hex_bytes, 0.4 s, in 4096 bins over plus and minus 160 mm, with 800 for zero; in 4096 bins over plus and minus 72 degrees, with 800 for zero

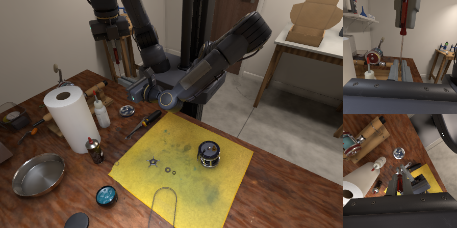R -192 310 618, 1 100 0, 90 -1 43, 11. L -186 402 611, -82 0 57, 57 0 82, 7. Base. Camera 594, 0 69 73, 100 0 0

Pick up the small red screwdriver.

7FF7FF803808801800FFF800800800800800800C8C800800800
